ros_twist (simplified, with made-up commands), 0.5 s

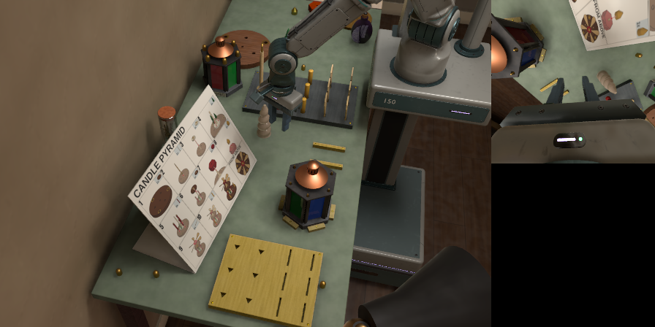R 358 -361 180, 0 0 -100, -48 -87 0, 35. Base. Camera 1329 -210 1145, -63 -16 -76, -24 97 0

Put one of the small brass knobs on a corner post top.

twist: {linear: {x: -0.072, y: -0.092, z: -0.048}, angular: {x: 0.00, y: 0.00, z: 0.01}}
gripper: {position: 0.035}
cmd_vel: {linear: {x: 0.000, y: 0.000}, angular: {z: 0.000}}
